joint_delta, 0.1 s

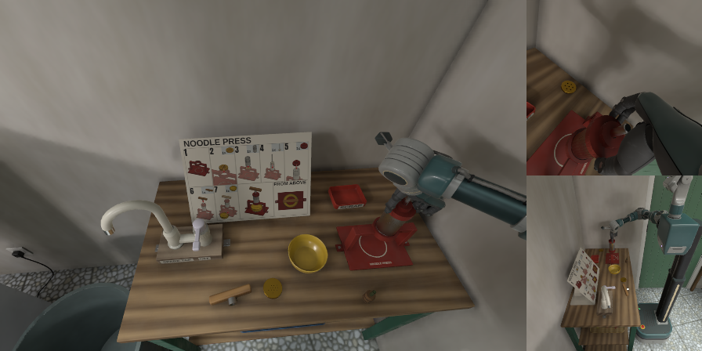R joints 58 72 -70 114 47 -105 123, 449 -397 1030, 0 1 -100, 8 -100 -1, 61, tips 17 5 124, 24 82 126, 6 80 125, -10 43 56, -22 42 51. Torso joints 823. Base. Camera 133 -10 1542, 66 -5 -75, -7 -100 0

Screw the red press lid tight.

R500499499498500500496503t500499500i500503500m500502500r500500500l500500500 B500500500
